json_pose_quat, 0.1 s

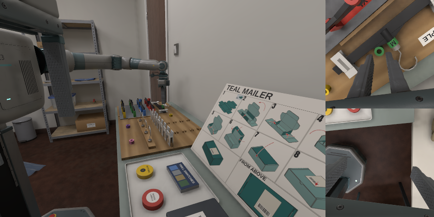R 456 -392 277, 0 0 -100, 0 -100 0, 128. L 677 525 66, 0 0 -100, 28 96 0, 25. Base. Camera 612 -589 352, 5 96 -29, 100 -6 -3
{"right": {"position": [0.456, -0.392, 0.277], "rotation": [0.001, -1.000, 0.000, 0.001], "gripper": 0.128}, "left": {"position": [0.677, 0.525, 0.066], "rotation": [0.001, 0.144, 0.990, -0.001], "gripper": 0.025}, "base": [0.000, 0.000, 0.000]}

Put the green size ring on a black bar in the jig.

{"right": {"position": [0.457, -0.392, 0.277]}, "left": {"position": [0.679, 0.525, 0.054], "rotation": [0.000, 0.096, 0.995, -0.001]}}
